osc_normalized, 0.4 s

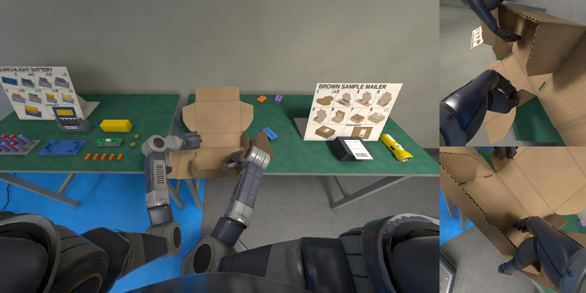R 442 -79 23, -11 -4 -99, 94 31 -12, 96, tips 15 -8 123, 21 106 124, 4 106 125, -13 107 122, -28 104 102. L 565 128 78, 72 4 -69, -6 100 0, 0, tips 15 -38 124, 22 -51 125, 5 -52 125, -12 -51 122, -28 -49 109. Base. Head 0 53. Camera 101 1 647, 61 0 -79, 0 -100 0

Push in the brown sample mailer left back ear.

[-0.003, 0.000, 0.001, 0.000, 0.000, 0.000, -1.00, 0.000, 0.000, 0.000, 0.000, 0.000, 0.000, 0.000, -0.006, 0.007, 0.000, 0.000, 0.000, 0.000, 0.000, 0.000, -0.186, -0.011, -0.108, -0.006, 0.095, 0.000, 1.00, 0.009, -0.006, -0.004, 0.005, -0.006, 0.006, -0.001, -0.006, 0.006, 0.000, 0.000, 0.000, 0.000, 0.000, 0.000, 0.000, 0.000, 0.000, 0.000, 0.000]
